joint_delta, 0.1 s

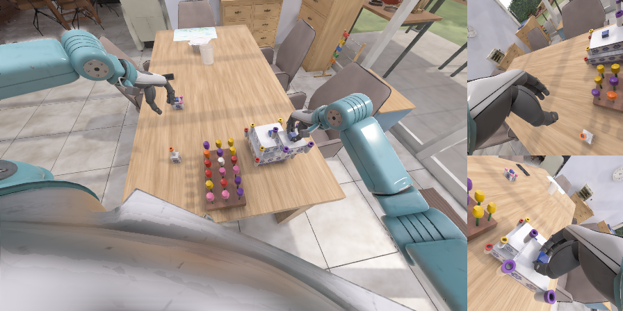R joints 49 15 -45 92 35 -78 14, 533 -39 232, -1 0 -100, 82 57 -1, 21, tips 15 29 124, 21 65 125, 4 66 124. L joints 52 93 -52 123 70 -52 32, 419 401 319, 0 0 -100, -99 10 0, 41, tips 15 -19 124, 21 -75 126, 4 -75 125. Torso joints 389. Base. Head 22 57. Camera 108 26 672, 50 20 -84, 37 -93 0

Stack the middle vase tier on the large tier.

R557420487369487534483485t502517495i499488496m500495498 L500501500500501501500501t500500500i500499500m500499500 B500500500 E499500
